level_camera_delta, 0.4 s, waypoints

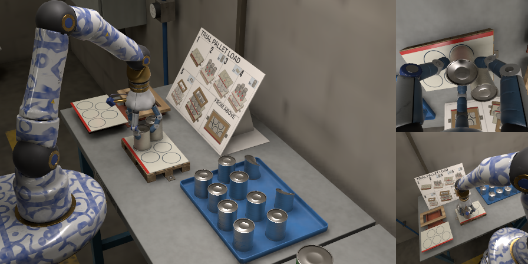R -171 951 1470, -1 100 0, 25 1 97, 49, tips 0 -32 146, 28 16 146, -28 16 146. Base. Camera 1048, 0 55 84, 100 -1 0

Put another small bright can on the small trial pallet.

R501501500500500500507t500496500i504502501m496502500 B500500500
